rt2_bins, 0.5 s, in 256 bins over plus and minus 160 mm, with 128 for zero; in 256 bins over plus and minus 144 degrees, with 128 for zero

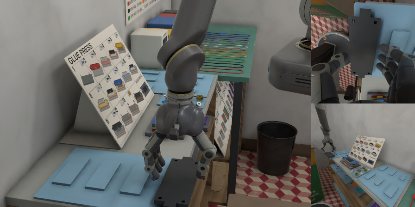R 273 420 55, 0 0 -100, 96 29 0, 83, tips 0 -54 176, 30 52 178, 0 52 178, -30 52 178. Base. Camera -162 1225 616, 49 -78 -39, -85 -52 -1

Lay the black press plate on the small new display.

0 128 130 109 129 128 128 116 128 128 128 128 128 128 128 128 128 128 128 128 128 128 128
